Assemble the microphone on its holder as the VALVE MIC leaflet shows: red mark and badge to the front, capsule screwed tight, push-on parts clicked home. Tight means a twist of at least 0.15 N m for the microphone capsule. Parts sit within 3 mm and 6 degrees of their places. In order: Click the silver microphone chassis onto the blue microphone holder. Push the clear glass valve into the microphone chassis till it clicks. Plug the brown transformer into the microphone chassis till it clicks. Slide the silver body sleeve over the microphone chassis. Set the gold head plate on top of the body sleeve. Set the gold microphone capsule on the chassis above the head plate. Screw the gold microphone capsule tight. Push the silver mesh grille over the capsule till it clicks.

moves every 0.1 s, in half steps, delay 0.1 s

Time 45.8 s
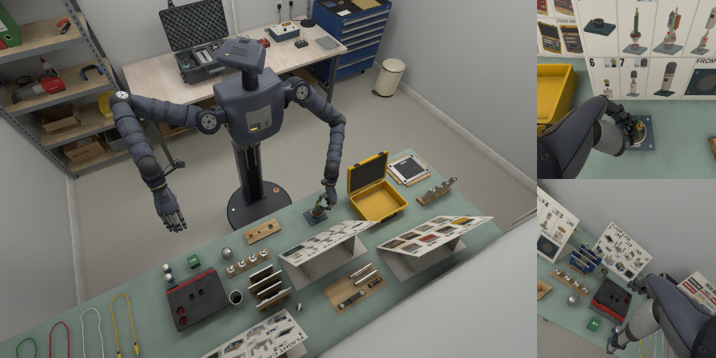C555 R407731372500600500546500411096t515488623i521606624m504606625r487607622l472604602e355668460 L561813423445582487433465566011t515467624i524440626m505441624r490457556l478459551e588760525

L491524501t502480493i498512496
L491526501t502479492
Lt502477491i498513495m500510496
L490524503
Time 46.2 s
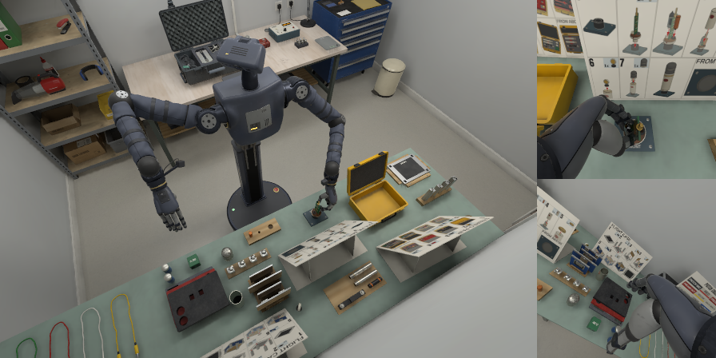C555 R407731372500600500546500411096t515488623i521606624m504606625r487607622l472604602e355668460 L561813423444582486433466566010t515467623i524441626m505442624r490457556l478459551e588760525

Lt503476491
L490522503t503474491i497514495m500511496
L492516503e500500500
L494508504t502475491i497513495
L497502503t502477492m500510496
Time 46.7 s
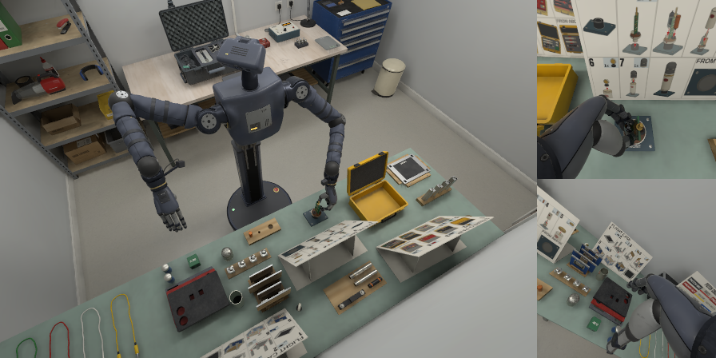C555 R407731372500600500546500411096t515488623i521606624m504606625r487607622l472604602e355668460 L561813423444582487433465566010t516466623i524440626m505441624r490457556l478459551e589759525

L497496501t502481493i497512496m500509496
L497496501t502483494i498511496
Lt502485495i498510497m500508497
Lt502487496i499509497m500507497
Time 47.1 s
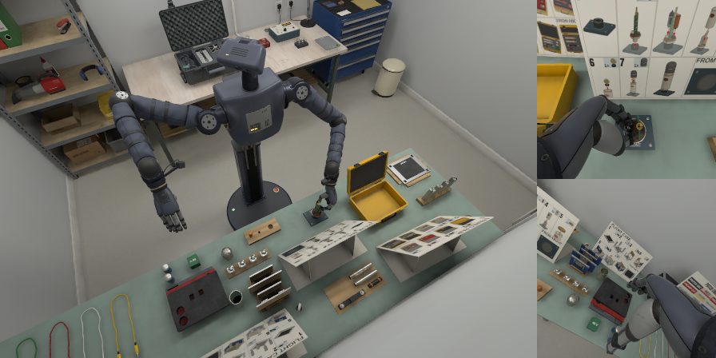C555 R407731372500600500546500411096t515488623i521606624m504606625r487607622l472604602e355668460 L561813424444582487433465565011t515466624i524440626m505441625r490457556l478459551e589759525

Lt502488496i498508497m500506497
R504504502 L498498499t502489497m501505498
R529522510500496500500 L500490500t502489497i498507498
R555542518500494500500 L504482502498500499500t502487496i499508497m500506498
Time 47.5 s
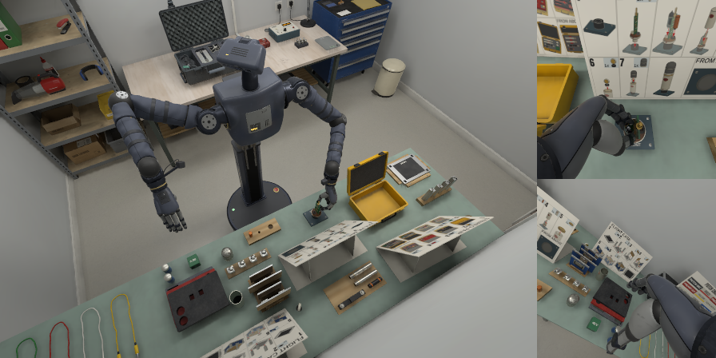C555 R408732372500600500546500411096t515488623i521606624m504606625r487607622l472604602e355667459 L560812424444582487433465565011t515467624i524440626m506441625r490457556l478459551e590759525

R574556524500492500500 L510482506490504492500t502486495m500507497
R582564527500490500500 L516486513483506484500
R586566529500490500500 L518488518478508480500t502487496
R584564528500492500500 L519490521474510479500t502485495i498508497
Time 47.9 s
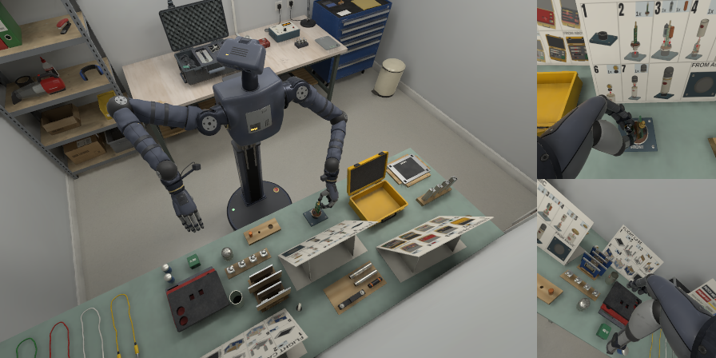C555 R425745377499600500552501415096t515488623i521606624m504606625r487607622l472604602e356670447 L563809425451585481433476570011t515467624i525440625m506441625r490457556l478459551e591756532

R584564522499492497500 L518492520472510478500t503483494i497509497m499508496
R585566513499490497500 L517494518475508481500t503482494
R586566512500490500500 L509496510485506489500m499509496
R585564513500490500500 L504498502495502496500t502481493i498511496
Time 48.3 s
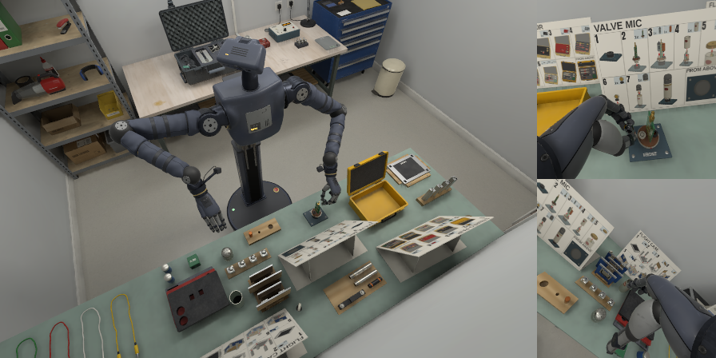C555 R443759382500600500558500419096t515488623i521606624m504606625r487607622l472604602e357696429 L567807429462587469436500577011t516466624i524440626m506441625r490457556l478459551e591754541

R586564522500490500500 L500502500
R585562531498492499500e555646460
R575554539498492499500 Lt502482494
R560544544500492500500
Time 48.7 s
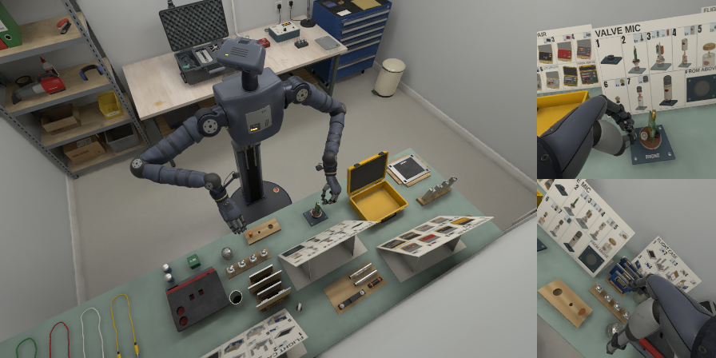C555 R462773387500600500563500422096t515488623i521606624m504606625r487607622l472604602e368728420 L567807429463587468437501577010t516466624i524440626m505441625r490457556l478459551e591754541

R534526529
Lt501483495i498510497m500508497
Lt501484495i498509497
Lt501485495m500507497
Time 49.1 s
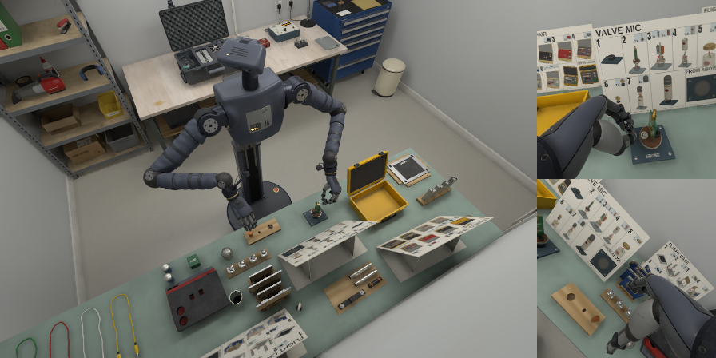C555 R468778392500600501565500424096t515488623i521606624m504606625r487607622l472604602e371734419 L568807429463587468436501577011t516466624i524440626m505441625r490457556l478459551e591754541

Lt501487495i498509497
R502500501 Lt501488496i498508497m500506497
Lt501489496
Lt501488496
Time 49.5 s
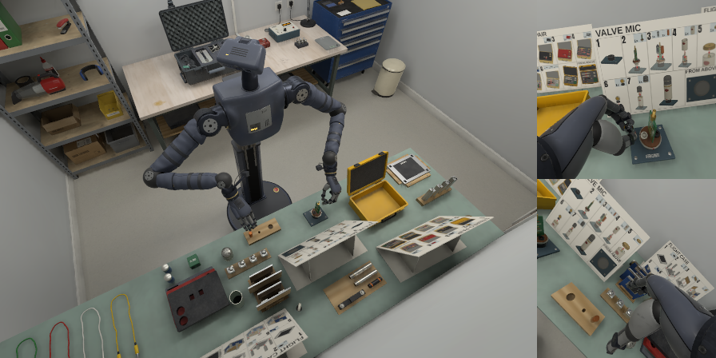C555 R468778392500600501565500424096t515488623i521606624m504606625r487607622l472604602e371734419 L567807429463587468436501577011t516466624i524440626m505441625r490457556l478459551e591754541

Lt501485495m500506497
L495502496500500489500t501483494i499509497m500507497
L490506494499500480500t501482494i499510497
L486508492499498476500i498510497m500508496
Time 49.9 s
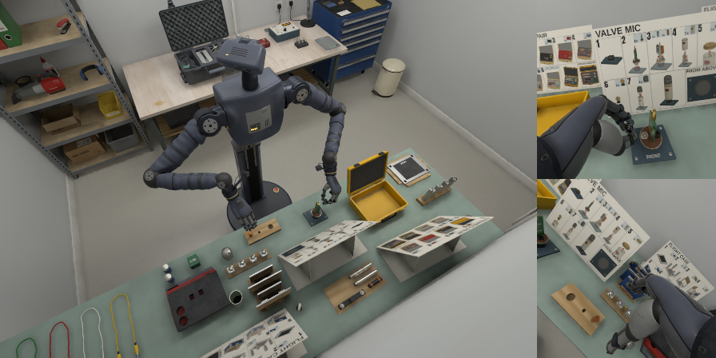C555 R468778392500600501565500424096t515488623i521606624m504606625r487607622l472604602e371735419 L567807428467589468437505577011t516466624i524440625m505441625r490457556l478459551e588757540

L488508493498498478500
L491504496499498487500
Lt501484495i498509497
hold
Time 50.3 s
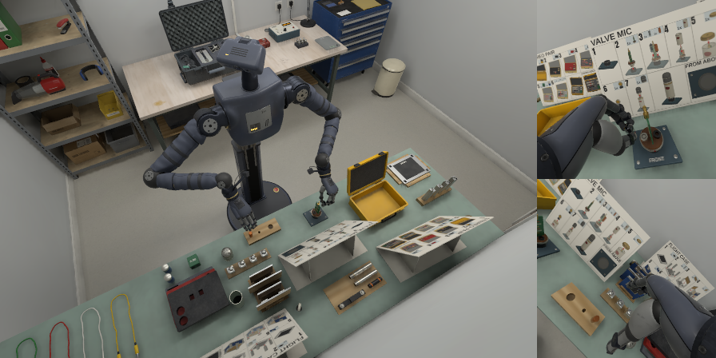C555 R468778392500600501565500424096t515488623i521606624m504606625r487607622l472604602e371735419 L565809427479592467437513576010t516466624i524440626m505441625r490457556l478459551e584761539

Lt501485495m501507497
Lt501486495i499508497
L500500500
Lt500487496
